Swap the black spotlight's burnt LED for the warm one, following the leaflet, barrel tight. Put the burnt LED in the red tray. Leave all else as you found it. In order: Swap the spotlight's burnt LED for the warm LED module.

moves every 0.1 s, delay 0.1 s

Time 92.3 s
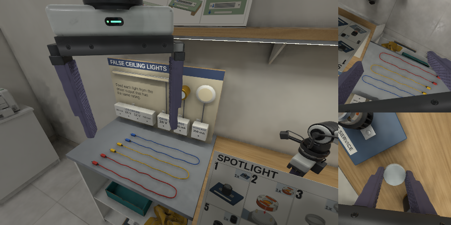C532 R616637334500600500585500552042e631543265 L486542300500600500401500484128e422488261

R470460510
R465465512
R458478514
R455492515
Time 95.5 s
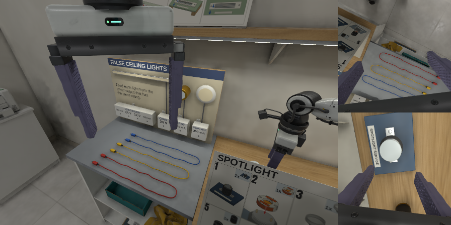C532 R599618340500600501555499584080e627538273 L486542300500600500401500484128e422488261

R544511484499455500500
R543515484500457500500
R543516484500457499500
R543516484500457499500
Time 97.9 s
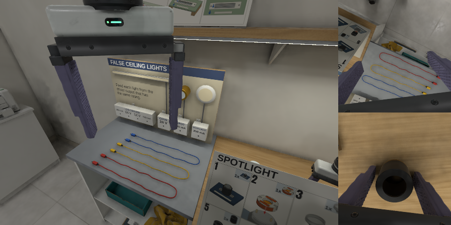C532 R642648324500600500420500560074e635547257 L486542300500600500401500484128e422488261

R500500500500500500474
hold
hold
hold
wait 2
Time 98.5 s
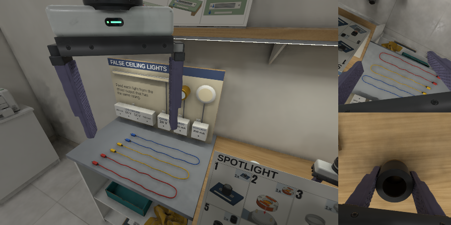C532 R642649324500600500420500560058e634546257 L486542300500600500401500484128e422488261

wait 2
R500494500
R500489500
R500487500
R500488500
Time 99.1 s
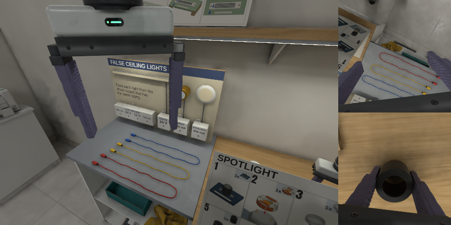C532 R642646324500600500420500560058e635546256 L486542300500600500401500484128e422488261

R500493500
hold
hold
R489491505500497500500
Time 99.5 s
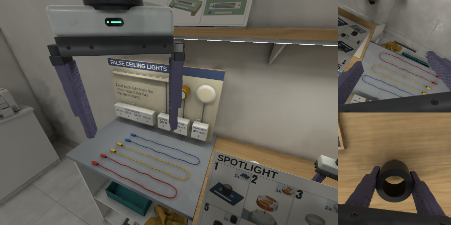C532 R642643324500600500420500560058e635546255 L486542300500600500401500484128e422488261

R476482509500494500500
R467476512500492500500
R463473513500491500500
R461472514499491500500
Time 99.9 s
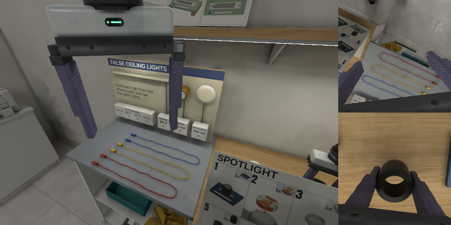C532 R633637327500600500416500554058e635545256 L486542300500600500401500484128e422488261

R461472514499491500500
R461472515500490501500
R461473515500490501500
R459477514500490500500
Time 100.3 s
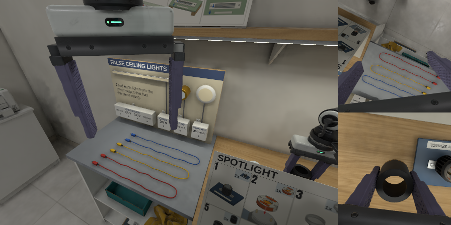C532 R616624333500600500409500541058e633543261 L486542300500600500401500484128e422488261

R457481515500490500500e487491524
R456489516500489500500e484489527
R456496517500489501500e482493529
R464502513500491501500
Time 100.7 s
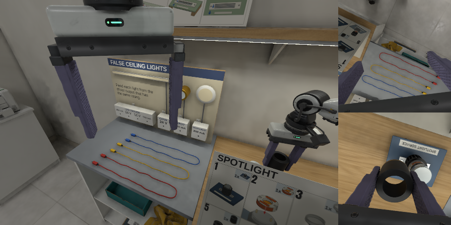C532 R597616340501600500404501526058e627539272 L486543300500600500401500484128e422488261

R475506509500494500500
R487504505
R496501501500499501500
hold
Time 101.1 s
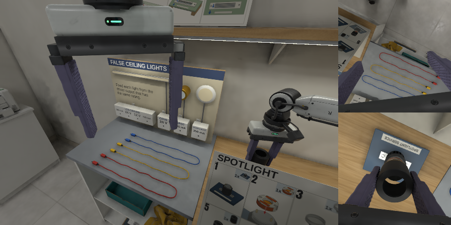C532 R586617344501600500401501517058e622539280 L486542300500600500401500484128e422488261

hold
R500504500
R500509500
R501512500
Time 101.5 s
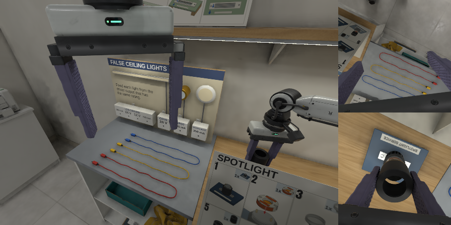C532 R586618344500600500401500516058e622539280 L486542300500600500401500484128e422488261

R501513501
R500516500
R500518500
R500516500
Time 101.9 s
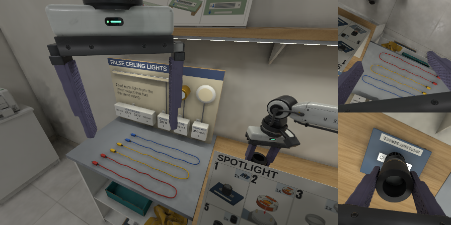C532 R586624344500600500401500516058e621541280 L486542300500600500401500484128e422488261

R500513500
R500511500
R500508500
R500504500
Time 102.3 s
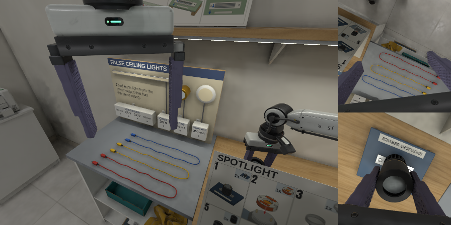C532 R586631344500600500401500517058e621543281 L486542300500600500401500484128e422488261

hold
hold
R500502500500523500500
R500502500500546500500
